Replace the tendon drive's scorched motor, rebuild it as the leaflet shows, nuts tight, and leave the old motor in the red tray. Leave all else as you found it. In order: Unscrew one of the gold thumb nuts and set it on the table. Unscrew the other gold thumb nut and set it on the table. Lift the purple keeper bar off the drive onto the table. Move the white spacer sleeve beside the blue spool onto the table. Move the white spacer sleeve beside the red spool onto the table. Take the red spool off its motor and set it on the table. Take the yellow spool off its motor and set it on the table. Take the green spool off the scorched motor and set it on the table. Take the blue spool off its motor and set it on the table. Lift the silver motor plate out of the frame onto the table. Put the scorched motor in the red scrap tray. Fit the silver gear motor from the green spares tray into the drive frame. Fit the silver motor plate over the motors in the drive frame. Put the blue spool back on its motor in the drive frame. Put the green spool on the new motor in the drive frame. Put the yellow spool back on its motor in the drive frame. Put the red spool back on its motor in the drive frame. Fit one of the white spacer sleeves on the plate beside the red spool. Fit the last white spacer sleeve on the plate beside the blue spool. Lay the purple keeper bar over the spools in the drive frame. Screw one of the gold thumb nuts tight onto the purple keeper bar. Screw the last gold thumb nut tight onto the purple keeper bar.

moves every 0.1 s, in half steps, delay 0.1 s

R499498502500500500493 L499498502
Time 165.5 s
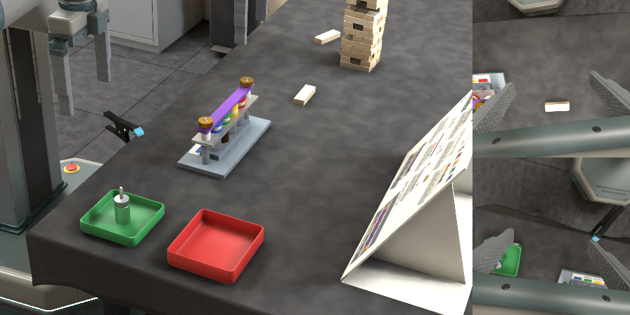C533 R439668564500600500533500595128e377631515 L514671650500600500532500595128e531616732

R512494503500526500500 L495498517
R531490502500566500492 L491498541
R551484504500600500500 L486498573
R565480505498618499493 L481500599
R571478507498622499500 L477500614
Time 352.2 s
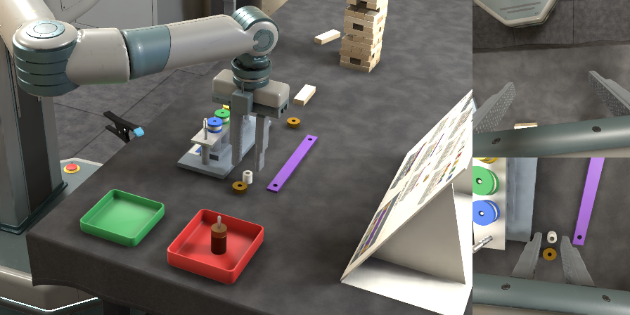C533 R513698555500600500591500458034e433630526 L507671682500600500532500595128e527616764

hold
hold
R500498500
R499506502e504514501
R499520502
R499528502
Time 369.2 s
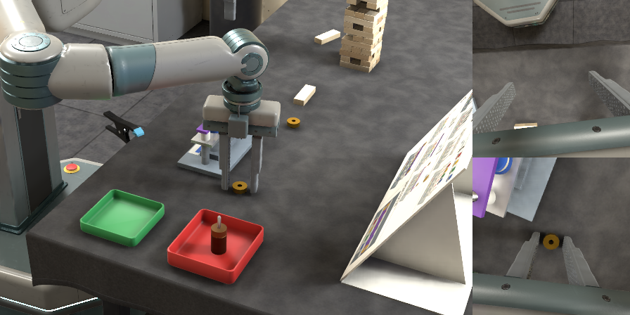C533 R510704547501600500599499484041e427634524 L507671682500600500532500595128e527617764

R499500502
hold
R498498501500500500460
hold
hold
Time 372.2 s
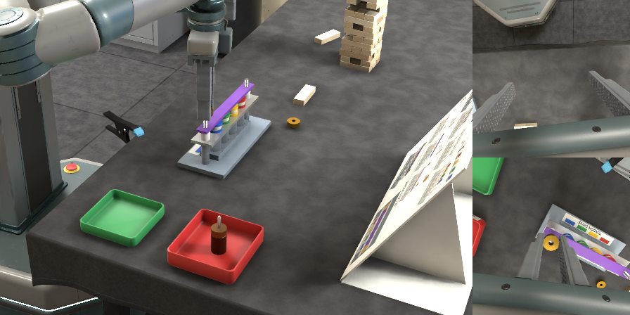C533 R493676566500600500508500600025e422623522 L507671682500600500532500595128e527617764

R498510501498526499500
R498510501498536499500e500496500
R499510502500536500500e502498501
R499506502500526500500
R499502502500514500500
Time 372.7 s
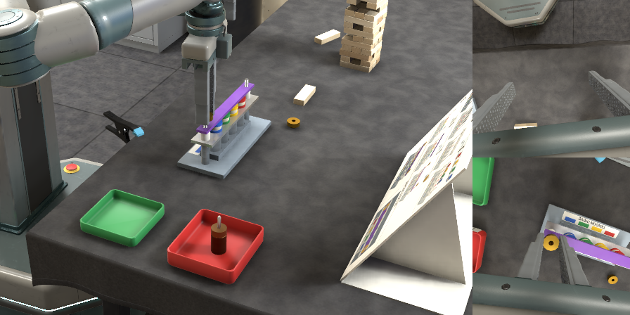C533 R493679566500600500526500597025e421623521 L507671682500600500532500595128e527617764

hold
hold
hold
R498504501500516500500
R498508501500536500500
R498510501500572500500
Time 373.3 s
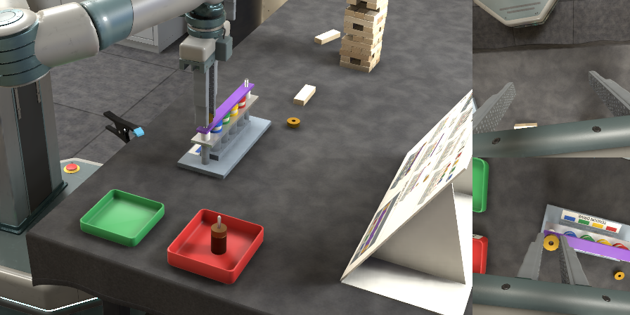C533 R493680566500600500533500594025e421624521 L507671682500600500532500595128e527617764

R499504502500604500500
R499502502501626498500
R499502502501634498500e498494499
R499502502501636498500
R498502501500636500500
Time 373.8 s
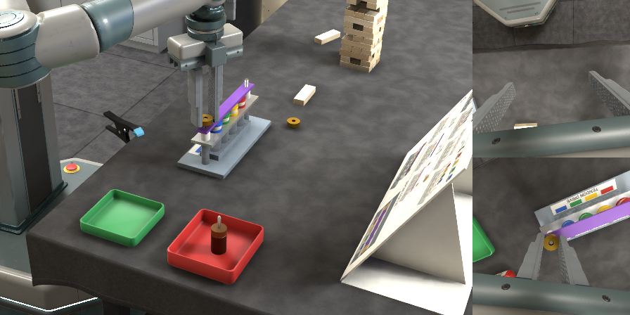C533 R493681566500600500588500548025e421624521 L507671683500600500532500595128e527617764

R498502501500636500500
R498502501501636498500
R498502501501636498500
R498502501500636500500e500494500
R498502501500636500500
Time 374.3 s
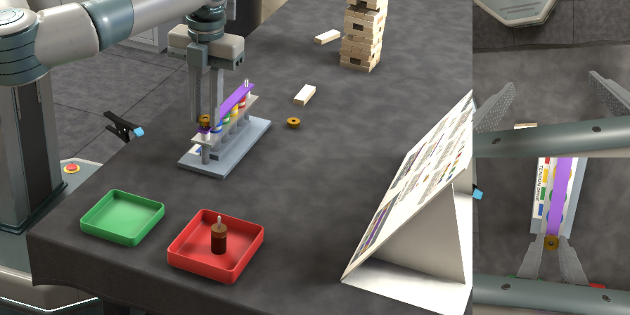C533 R493681566500600500587500451025e421623521 L508671682500600500532500595128e527617764

R496502501500636500500
R496502501500638500500
R496502501500638500500
R496502501500636500500
R495502503500636500500e500494500
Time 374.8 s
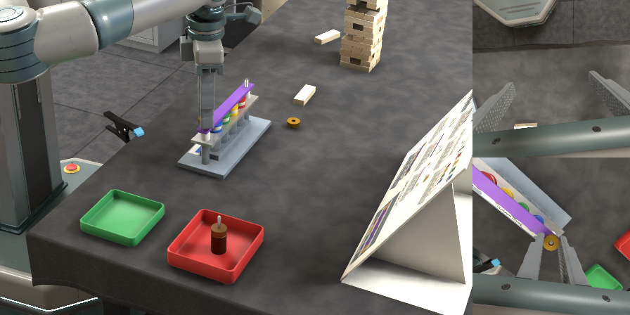C533 R493681566500600500505500400025e421622521 L508671683500600500532500595128e527617764

R495502503500636500500
R497502503500636500500
R497502503500636500500
R497502503500636500500
R497502503502636501500e500496500
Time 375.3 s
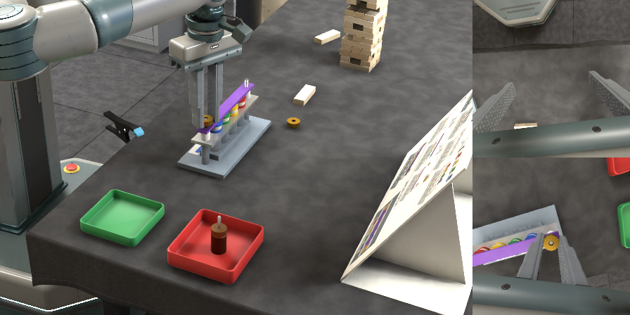C533 R493681566500600500418500443025e421621521 L507671682500600500532500595128e527617764

R497502503502636501500
R497502503500638500500
R497502503500630500500
R497502503500592500500
R499502504500548500512
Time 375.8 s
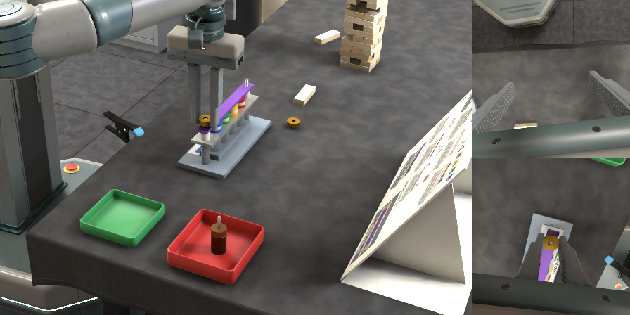C533 R493681566500600500408500539025e421621521 L507671682500600500532500595128e527617764

hold
hold
R498498501
R498498501501492498500
R498498501501454498500
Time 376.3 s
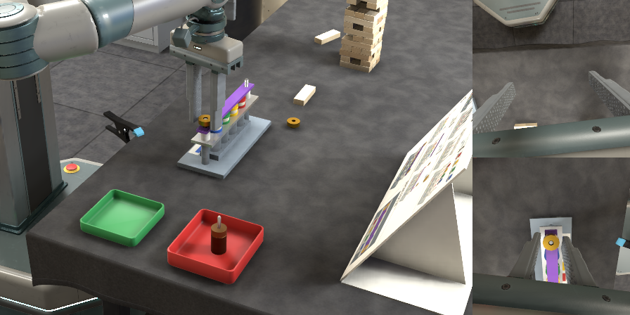C533 R493682566500600500418500557037e421621521 L508671682500600500532500595128e527617764

R499498502500412500500e504502501
R499496502500380500500
R499496502500368500500
R498498501500364500500e502500501
R498498501498364499500
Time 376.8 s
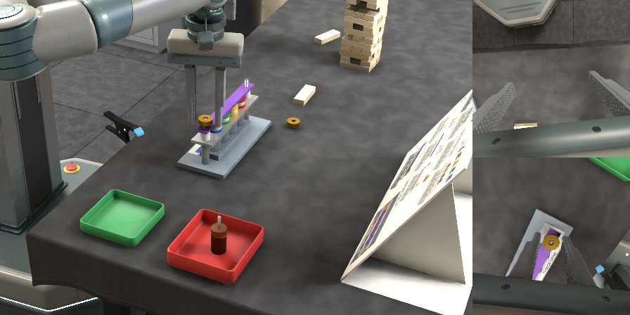C533 R493681566500600500400500500037e421621521 L508671682500600500532500595128e527617764

R498498501498364499500
R499496502500364500500
R499498502500364500500
R498498499500364500500
R498498501500364500500e502500501
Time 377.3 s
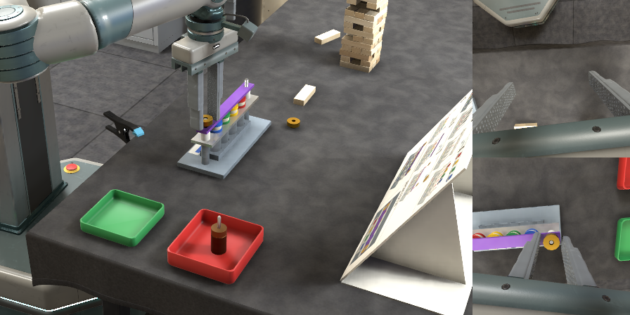C533 R493681566500600500447500415037e421622521 L507671682500600500532500595128e527617764

R498498501500364500500
R499498502500364500500
R499498502500362500500
R499498502500362500500
R499498502500364500500e504504501
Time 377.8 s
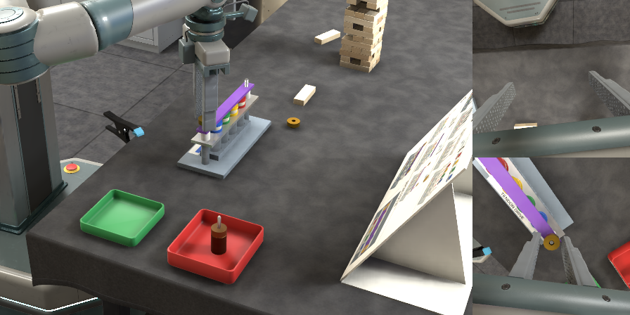C533 R493681566500600500545500411037e421623521 L507671682500600500532500595128e527617764

R498498501500364500500
R498498501500364500500
R498498501500364500500
R499498502500364500500e502500501
R499498502500364500500
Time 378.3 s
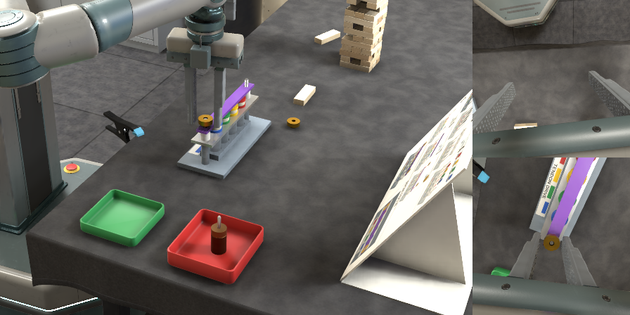C533 R493681566500600500600500491037e421624521 L507671682500600500532500595128e527617764

R499496502500364500500
R498496501500364500500
R498498501500364500500
R498498501498364499500e502502501
R499498502498364499500
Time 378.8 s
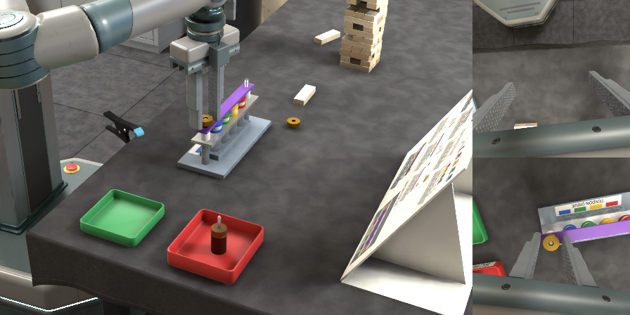C533 R493681566500600500560500580037e421625521 L507671682500600500532500595128e527617764

R499498502498364499500
R499496502500370500500
R499498502500408500500
R498498501500452500500
hold
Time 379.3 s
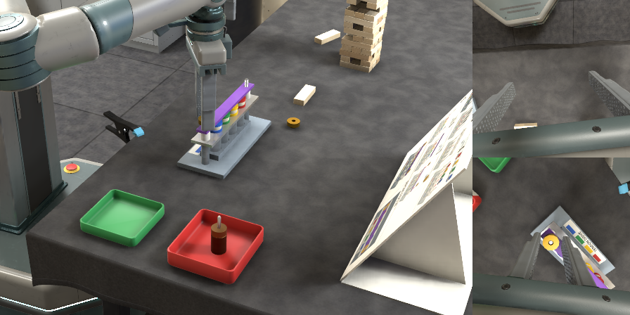C533 R493681566500600500470500595037e421625521 L507671682500600500532500595128e527617764

hold
hold
hold
hold
R499498502500500500463
hold
